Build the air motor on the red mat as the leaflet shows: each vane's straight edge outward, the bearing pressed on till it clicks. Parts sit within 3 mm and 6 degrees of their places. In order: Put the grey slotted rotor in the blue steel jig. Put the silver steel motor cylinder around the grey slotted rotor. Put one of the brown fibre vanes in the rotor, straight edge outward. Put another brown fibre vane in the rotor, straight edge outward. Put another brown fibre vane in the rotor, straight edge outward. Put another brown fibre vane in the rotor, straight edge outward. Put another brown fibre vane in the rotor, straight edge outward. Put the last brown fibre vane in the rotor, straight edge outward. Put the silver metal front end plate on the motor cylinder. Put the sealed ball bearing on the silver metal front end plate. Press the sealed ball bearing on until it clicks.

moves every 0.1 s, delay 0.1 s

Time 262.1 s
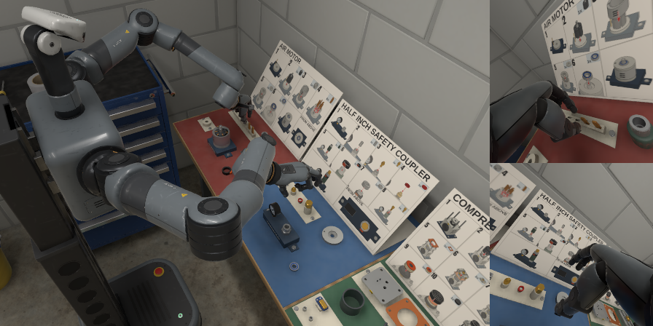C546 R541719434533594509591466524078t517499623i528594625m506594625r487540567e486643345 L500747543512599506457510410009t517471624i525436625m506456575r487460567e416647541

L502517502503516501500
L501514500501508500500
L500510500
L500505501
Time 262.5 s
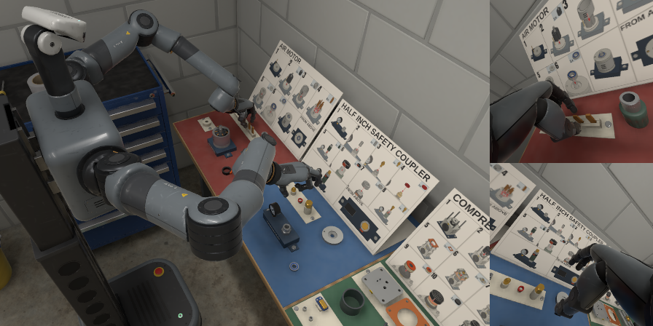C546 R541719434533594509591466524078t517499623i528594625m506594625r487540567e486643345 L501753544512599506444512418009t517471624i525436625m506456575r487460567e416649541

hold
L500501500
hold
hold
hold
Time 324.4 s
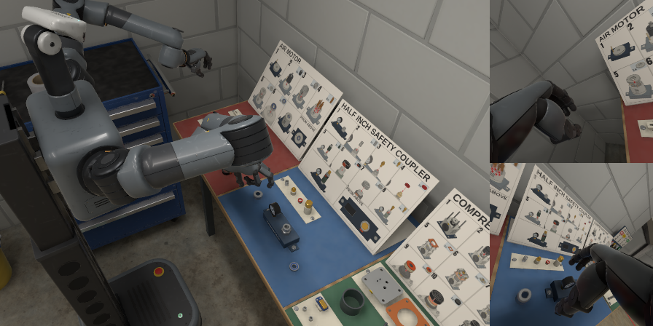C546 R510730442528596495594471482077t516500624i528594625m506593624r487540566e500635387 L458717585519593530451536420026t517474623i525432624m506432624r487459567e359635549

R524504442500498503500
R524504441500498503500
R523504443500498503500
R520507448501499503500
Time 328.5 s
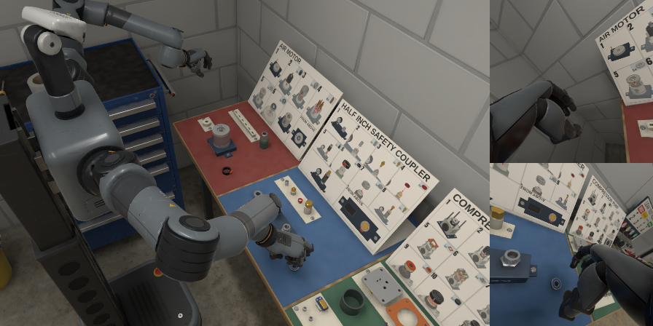C546 R533748391511599498599489488027t517516608i527576610m506544575r487540566e476642335 L458717585519593530451536420026t517474623i525432624m506432624r487459567e359635549

R502506500501500503500t500501500m500501500r500500501
R503506500t500499500m500500501r500500501
R503505500500500502500m500500501
R503506500500500503500
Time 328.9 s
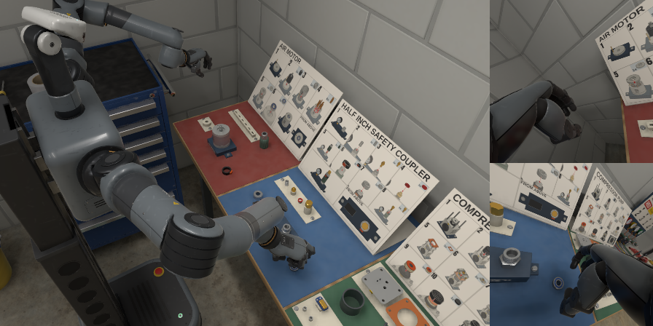C546 R534750391507600499599493487024t517519608i527575609m506544575r487540567e478642337 L458717585519593530451536420026t517474623i525432624m506432624r487459567e359635549

R502506500500500503500
R502506500501500503500
R502508500501500503500e504504502
R503511500500500502500
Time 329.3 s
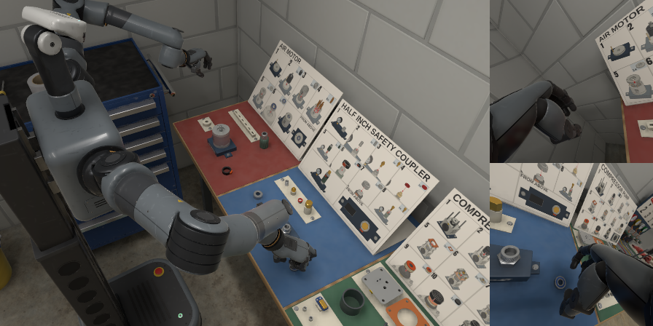C546 R535753391502600500599498487025t517518607i527575609m506544575r487540567e480643338 L458717585519593530451536420026t517474623i525432624m506432624r487459567e360635549

R502515499500500501500
R502516500500500501500
R501516500
R501514500
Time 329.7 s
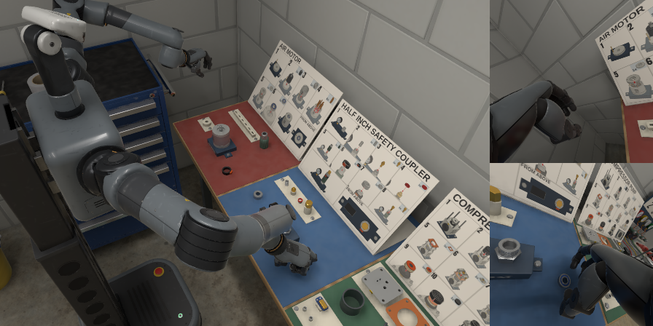C546 R536759391500600500599500487025t517518607i527575609m506544575r487540567e484645342 L458717585519593530451536420026t517474623i525432624m506432624r487459567e360635549

R500509500
R500504500
hold
hold
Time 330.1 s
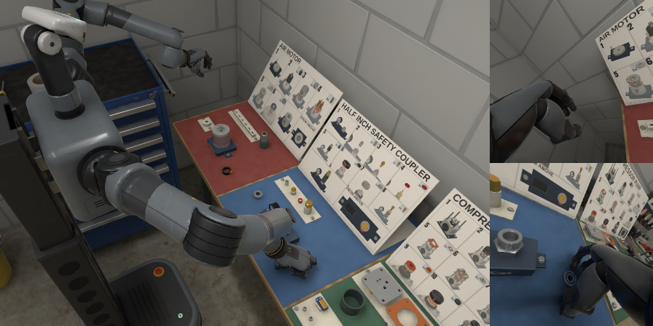C546 R536763391500600500599500487025t517518607i527575609m506544575r487540567e486646343 L458717585519593530451536420026t517474623i525432624m506432624r487459567e360635549

hold
R500501499
hold
R500502500
R499503500
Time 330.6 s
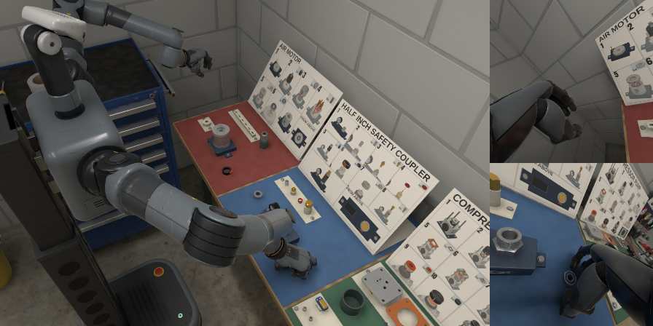C546 R536763391500600500599500487025t517518607i527574608m506544575r487540567e486647343 L458717585519593530451536420026t517474623i525432624m506432624r487459567e360635549

R500500500
Ri500500501
R500500500
hold
hold
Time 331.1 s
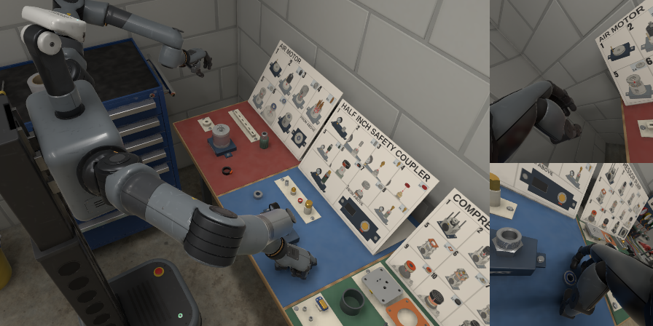C546 R536763391500600500599500487025t517518607i526574609m506544575r487540567e486647343 L458717585519593530451536420026t517474623i525432624m506432624r487459567e360635549

hold
Rt500502500i500498500
Rt500505500i500495500
hold
Ri500495500
Rt500502500i500495500
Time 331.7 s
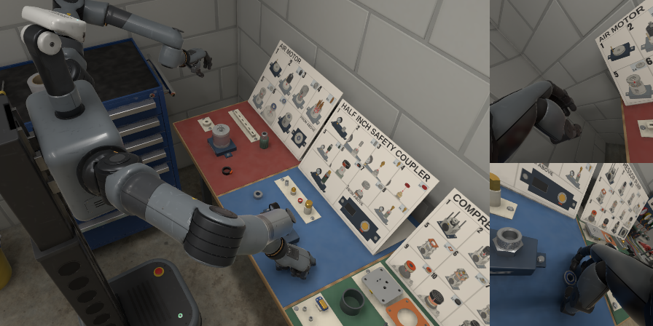C546 R536763391500600500599500487018t517523607i526569609m506544575r487540567e486647343 L458717585519593530451536420026t517474623i525432624m506432624r487459567e360635549

Ri500495500
Rt500502500i500495500
Rt500503500i500495500
Rt500499500i500499500
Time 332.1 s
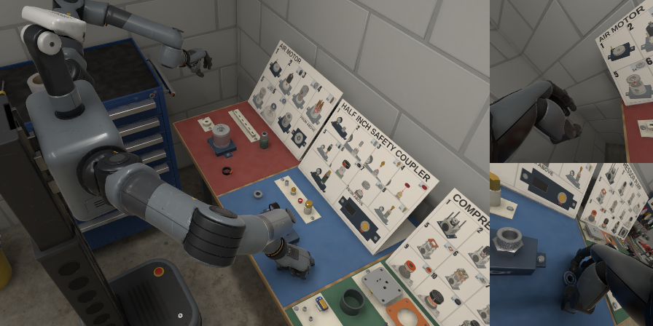C546 R536763391500600500599500487013t517524608i526564609m506544575r487540567e486647343 L458717585519593530451536420026t517474623i525432624m506432624r487459567e360635549

Rt500502499i500498499m500500499r500500499
Rt501505498i500496497m500500497r500500497
Rt501506498i500495497
Ri500495498m500500497r500500497
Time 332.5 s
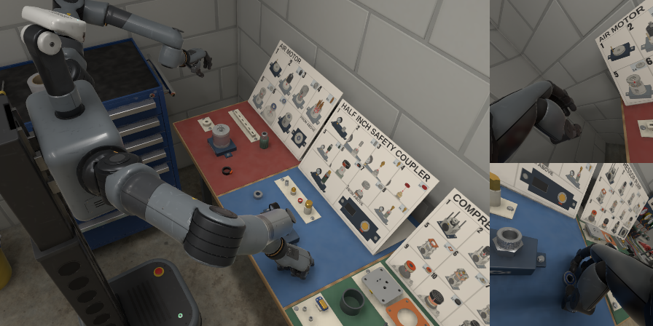C546 R536763391500600500599500487012t517526607i526564608m506544573r487540565e486647343 L458717585519593530451536420026t517474623i525432624m506432624r487459567e360635549

Rt500502499i500496499m500500497r500500497
Rt500501500m500500497r500500497
R500499500m500500497r500500497
R500498500i500496499m500500497r500501498
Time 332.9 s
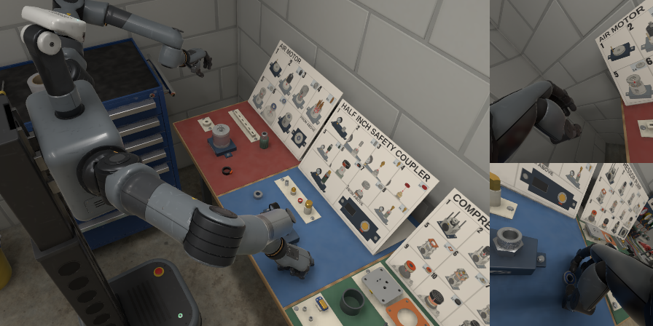C546 R536763391500600500599500487012t517526608i526564609m506544569r487540561e486647343 L458717585519593530451536420026t517474623i525432624m506432624r487459567e360635549

R500493501
R499488501
R499478502500499500500
R498469505
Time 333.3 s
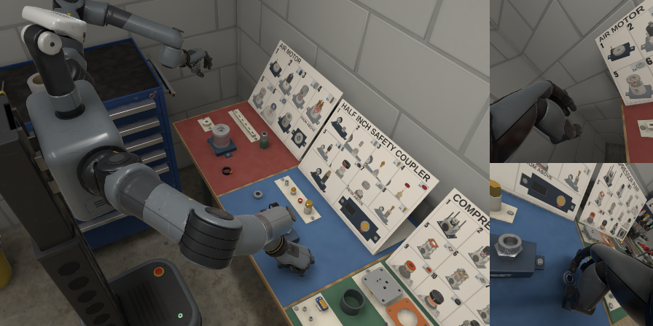C546 R536758391500600500599500488012t517526608i526564609m506544567r487541560e483645340 L458717585519593530451536420026t517474623i525432624m506432624r487459567e360635549

R496462509500498500500
R494457513500497500500t501502499
R491459521500496500500t501503499i500495498
R487464531500494500500m500501499r500501499
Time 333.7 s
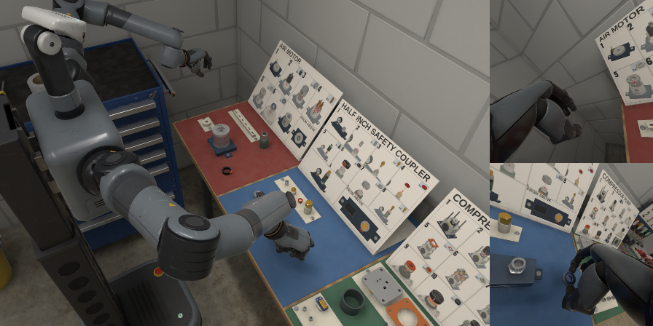C546 R533740397500600500600500492012t517526608i526564609m506544567r487541560e474641334 L458717585519593530451536420026t517474623i525432624m506432624r487459567e360635549

R483473541500492500500t501504498i500494497m500501498r500501498
R480482549500491500500t501505498m500501498r500501498
R477491554500490501500t501503498i500495498m500500498r500501498e528493529
R476497557500489501500e532492536
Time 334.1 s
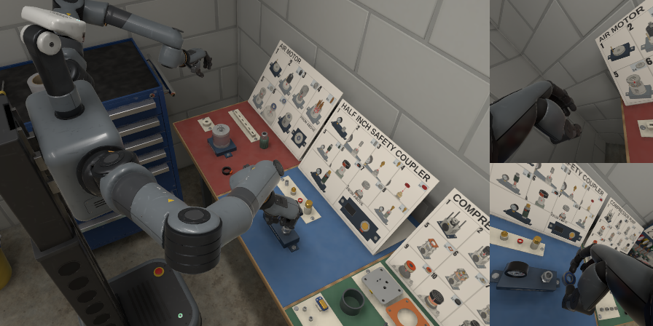C546 R524732418500600500600500505012t517526608i526564609m506545565r486543558e481639341 L458717585519593531451536420026t517474623i525432624m506432624r487459567e360635549

R475499558500489500500t501504498i500494497e533494544
R474501559500489500500
R475501558501489500500i500493497
R475501558501489500500
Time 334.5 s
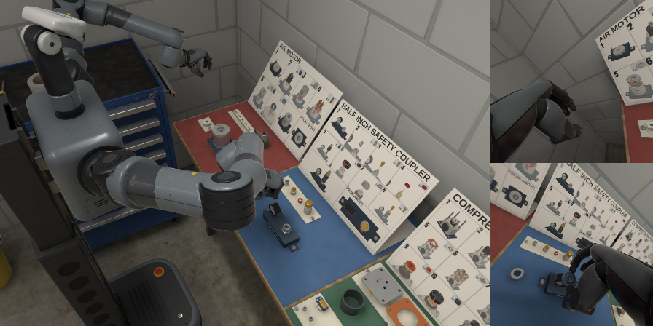C546 R514732443500600500598500522012t517527608i526564609m506545564r486543557e495638361 L458717585519593531451536420026t517474623i525432624m506432624r487459567e360635549

R475501558500489500500e519501555
R475500558500489500500e514501555
R475500559501489500500e509504554
R475501558501489500500e505506552
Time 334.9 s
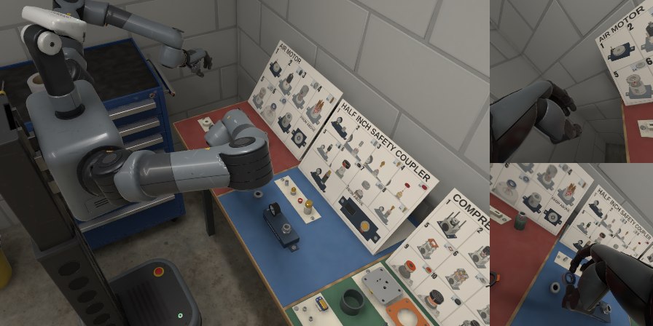C546 R503732469500600499593500537012t517527608i526564609m506545564r486543557e501639386 L458717585519593531451536420026t517474623i525432624m506432624r487459567e360635549

R475500558501489500500
R475500557501489500500
R475501557501489500500
R476500558501488500500
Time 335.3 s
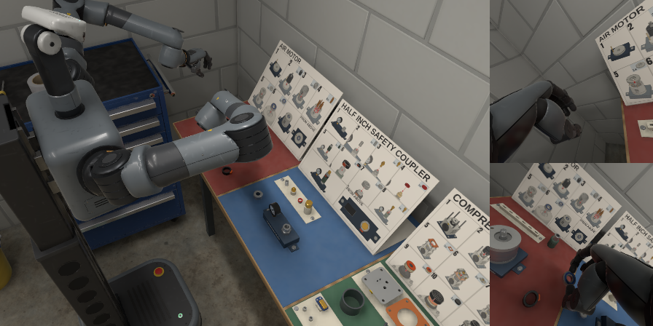C546 R492732494500600500585500552012t517527608i526564609m506545564r486543557e500643408 L458717585519593531451536420026t517474623i525432624m506432624r487459567e360635549

R476501558501488500500
R477501556501489500500
R480502547501491500500
R485504537501493500500
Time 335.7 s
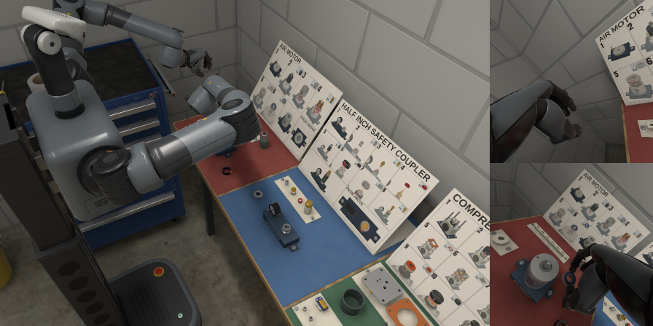C546 R481733518500600499576500565012t517527608i526564609m506545564r486543557e493648426 L458717586519593530451536420026t517474623i525432624m506432624r487459567e360635549

R492504523501496500500
R498504511501498500500
R501502503
hold
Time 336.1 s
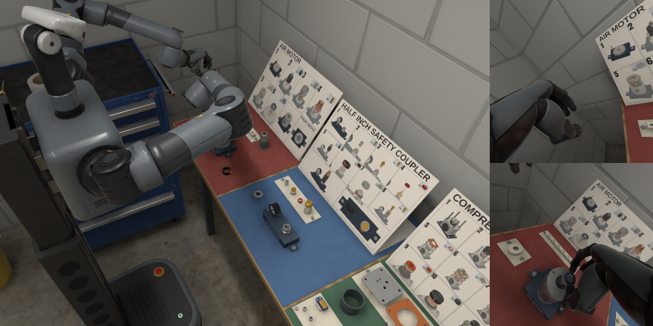C546 R479735525500600500573500568012t517527608i526564609m506545564r486543557e491651431 L458717585519593530451536420026t517474623i525432624m506432624r487459567e360635549

hold
hold
R500500500
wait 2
R500501500500500501500
